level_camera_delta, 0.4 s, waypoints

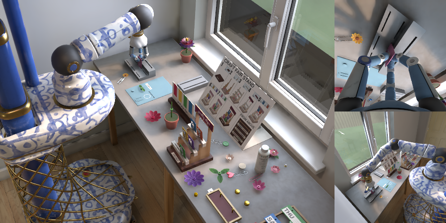R -133 1253 1725, 4 100 2, 88 -5 48, 2, tips 0 -12 146, 6 5 145, -6 5 145. Base. Camera 1320, 0 69 73, 100 0 0

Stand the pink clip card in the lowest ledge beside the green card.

R499485499500500500498t500512494i489492493m511491493 B500500500
